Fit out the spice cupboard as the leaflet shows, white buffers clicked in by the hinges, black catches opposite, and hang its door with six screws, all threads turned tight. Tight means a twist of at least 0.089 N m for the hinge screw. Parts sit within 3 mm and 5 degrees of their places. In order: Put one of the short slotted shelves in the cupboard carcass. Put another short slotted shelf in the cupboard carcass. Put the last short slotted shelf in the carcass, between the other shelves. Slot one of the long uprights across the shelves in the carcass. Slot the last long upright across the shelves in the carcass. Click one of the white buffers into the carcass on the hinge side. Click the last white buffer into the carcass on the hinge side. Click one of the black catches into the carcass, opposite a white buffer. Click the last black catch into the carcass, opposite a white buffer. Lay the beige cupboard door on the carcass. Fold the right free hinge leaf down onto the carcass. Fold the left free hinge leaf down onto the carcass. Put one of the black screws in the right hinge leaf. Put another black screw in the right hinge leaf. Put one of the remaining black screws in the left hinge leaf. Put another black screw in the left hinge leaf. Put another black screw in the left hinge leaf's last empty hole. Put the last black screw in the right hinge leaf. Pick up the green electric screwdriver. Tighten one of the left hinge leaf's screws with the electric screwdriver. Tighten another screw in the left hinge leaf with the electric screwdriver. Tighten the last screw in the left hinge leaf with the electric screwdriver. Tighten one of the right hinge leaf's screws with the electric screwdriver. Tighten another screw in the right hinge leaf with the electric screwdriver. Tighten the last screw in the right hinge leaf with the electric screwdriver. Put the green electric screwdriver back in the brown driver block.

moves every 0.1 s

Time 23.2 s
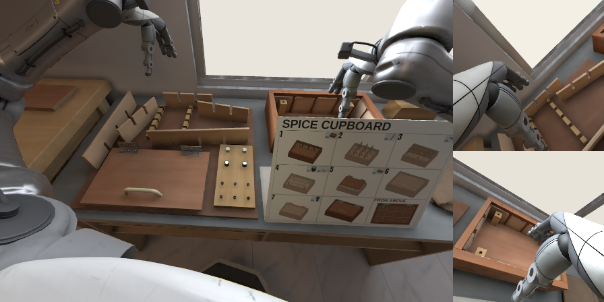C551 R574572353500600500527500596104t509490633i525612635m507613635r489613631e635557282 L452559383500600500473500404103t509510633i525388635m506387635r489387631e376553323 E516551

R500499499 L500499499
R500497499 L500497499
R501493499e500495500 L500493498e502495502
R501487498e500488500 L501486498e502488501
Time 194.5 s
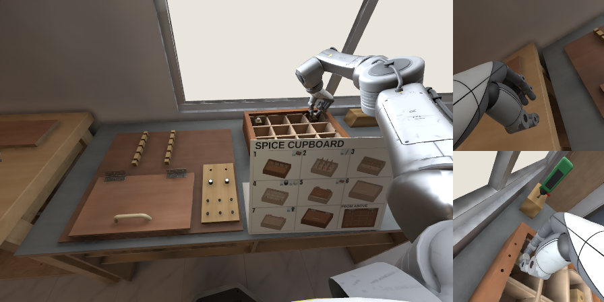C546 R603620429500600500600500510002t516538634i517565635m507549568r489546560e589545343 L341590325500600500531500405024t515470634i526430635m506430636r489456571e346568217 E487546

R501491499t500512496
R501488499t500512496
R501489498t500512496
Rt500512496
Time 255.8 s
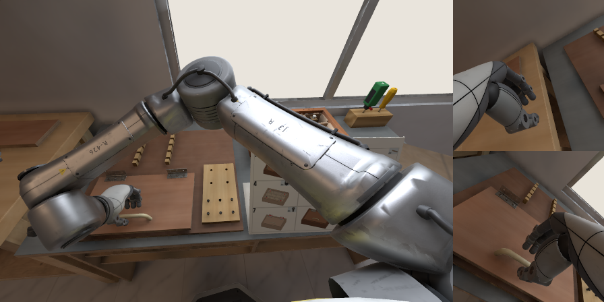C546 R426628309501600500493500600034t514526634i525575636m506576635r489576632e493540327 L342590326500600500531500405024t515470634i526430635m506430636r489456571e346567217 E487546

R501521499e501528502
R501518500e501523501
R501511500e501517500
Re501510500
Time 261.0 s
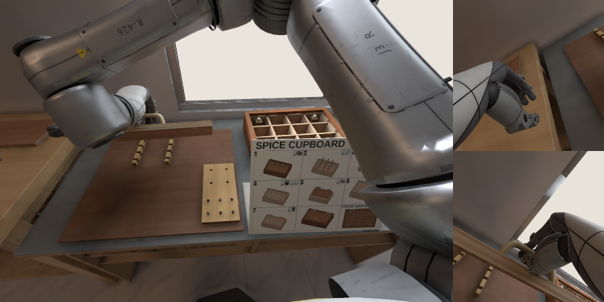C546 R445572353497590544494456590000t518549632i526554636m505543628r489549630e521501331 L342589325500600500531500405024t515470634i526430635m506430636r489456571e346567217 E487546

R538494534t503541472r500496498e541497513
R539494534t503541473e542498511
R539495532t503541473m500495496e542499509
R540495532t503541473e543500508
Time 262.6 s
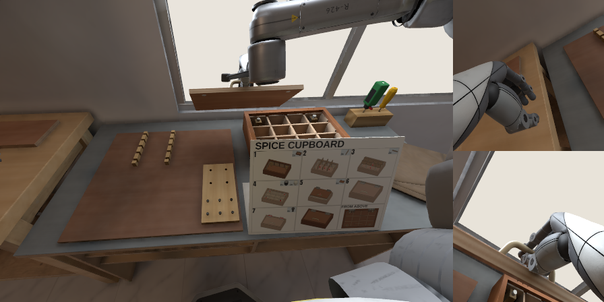C546 R516569396497590544495456590000t518549632i526554636m505543628r489548630e596504328 L341590325500600500531500405024t515470634i526430635m506430636r489456571e346568216 E487546

R551495509t501540474
R551495507t501540474
R551494506t501540474
R552495506t501540475
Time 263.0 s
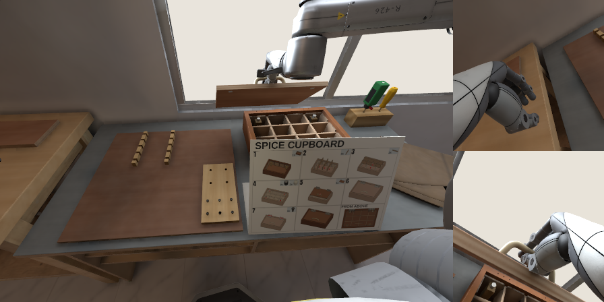C546 R536568400497590544495456590000t518549632i526554636m505543628r489548630e612506318 L341589325500600500531500405024t515470634i526430635m506430636r489456571e345567216 E487546

R552495505t501540475
R551496505t501540475e527506473
R549496505t501540474e523505474
R545498504t501540474
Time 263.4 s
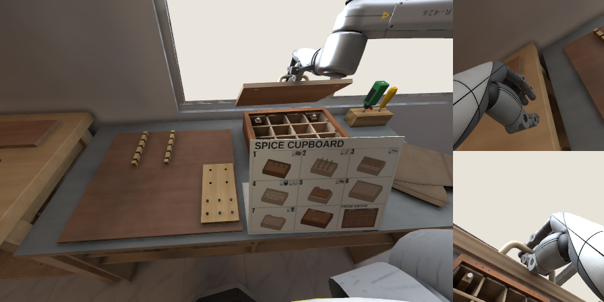C546 R557568403497590544495456590000t518549632i526554636m505543628r489548630e625509306 L341589325500600500531500405024t515470634i526430635m506430636r489456571e345567217 E487546

R542501503t501540474
R536506503t501540475
R528511502t500540475
R517516501t500540474
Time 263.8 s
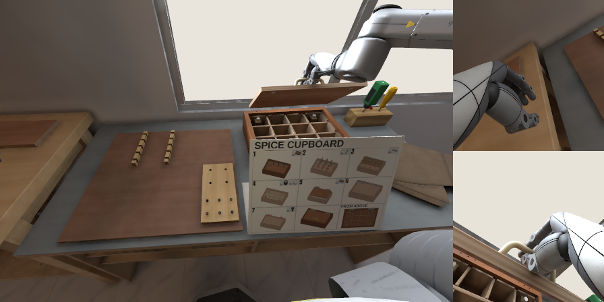C546 R570572404497590544495456590000t518549632i526554636m505543628r489548629e631513299 L341589325500600500531500405024t515470634i526430635m506430636r489456571e345567217 E487546

R508519499t500540474i488463475
R501514498t500540475
R499505498t500540475m499494495
R499498498t500540475
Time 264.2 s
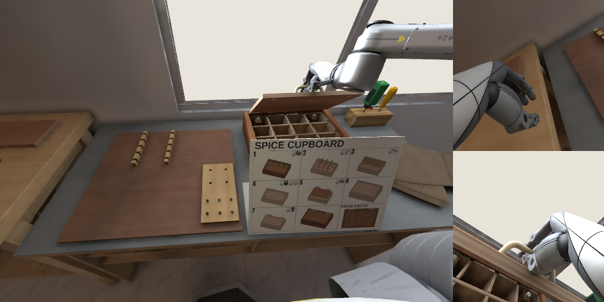C546 R571578405497590544495456590000t518548632i526554635m505542628r489548629e631515299 L341589325500600500531500405024t515470634i526430635m506430636r489456571e345567217 E487546

Rt500540475
Rt500540475m500495497
Rt500540475
Rt500540474
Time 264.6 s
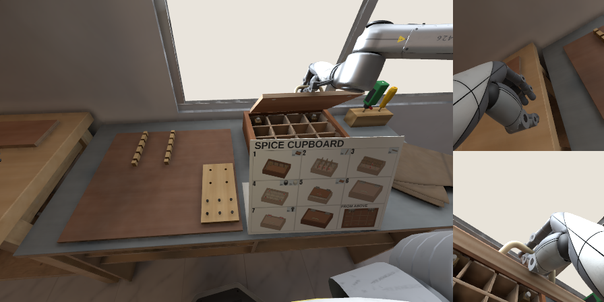C546 R571578405497590544495456590000t518548632i526554635m505542628r489548629e631515299 L341589325500600500531500405024t515470634i526430635m506430636r489456571e345567217 E487546

R499496498t500540474m499494495
Rt500540475
Rt500540474
R500496498t500540474i488463475m500495496
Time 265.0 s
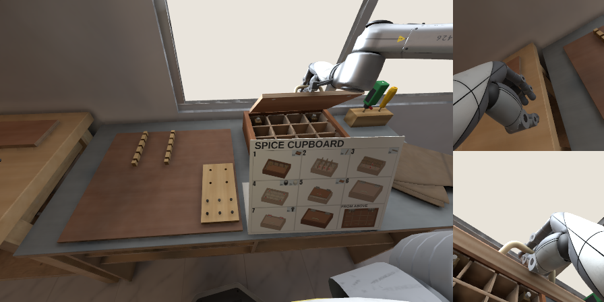C546 R571578405497590544495456590000t518548632i526554635m505542628r489548629e631515300 L341589325500600500531500405024t515470634i526430635m506430636r489456571e345567217 E487546

Rt500540475m500496497
R500497498t500540474
R501502498t500540475m500494496
R501508498t500540475
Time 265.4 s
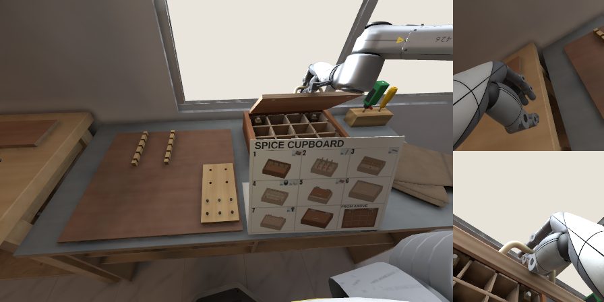C546 R571579405497590544495456590000t518548632i526554636m505542628r489548629e631515300 L341589325500600500531500405024t515470634i526430635m506430636r489456571e345567217 E487546

R500512498t500540475
R500512498t500540475
R500511497t500540475
R500510495499500499500t500540475
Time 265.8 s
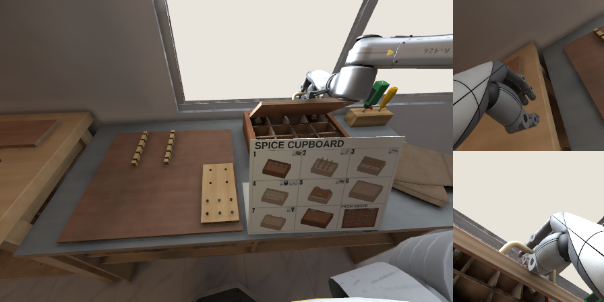C546 R571586404497590544495456590000t518548632i526554635m505542628r489548629e631516301 L341589325500600500531500405024t515470634i526430635m506430636r489456571e345567217 E487546

R501510490496499499500t500540475e497498503
R502511485493499499500t500540475
R502512482491499499500t500540475i488462475r500498499
R502514483490500499500t500540475
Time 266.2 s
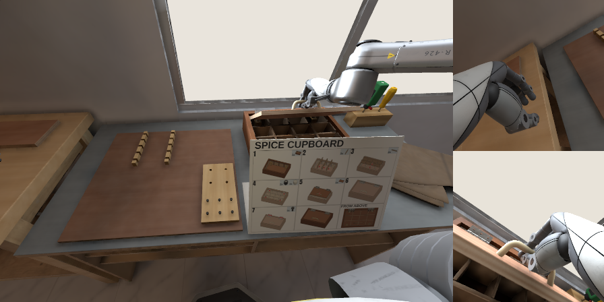C546 R572591399498594535493465594000t518549632i526554636m505541627r489547629e631516301 L341589325500600500531500405024t515470634i526430635m506430636r489456571e345568217 E487546

R502516486490500500500t500540475
R502518487489499499500t500539475i487461474
R502518488490499499500t500539475
R501515489491499499500t500539475i487461473r500499500
